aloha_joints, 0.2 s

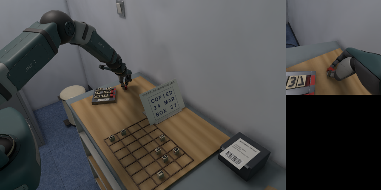R joints -32 67 71 8 10, 640 394 32, -8 7 -99, 91 42 -5, 3, tips 15 33 124, 16 57 126, 6 44 72. Torso joints 717. Base. Camera 207 -482 655, 43 69 -58, 82 -57 -6
[-0.566, 1.165, 1.235, 0.138, 0.170, 0.03, 0.015, 0.033, 0.124, 0.016, 0.057, 0.126, 0.006, 0.044, 0.072, 0.717, 0.000, 0.000, 0.000]

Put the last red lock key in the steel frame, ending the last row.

[-0.559, 1.155, 1.288, 0.061, 0.405, 0.00, 0.015, 0.035, 0.124, 0.016, 0.054, 0.125, 0.006, 0.044, 0.072, 0.716, 0.000, 0.000, 0.000]
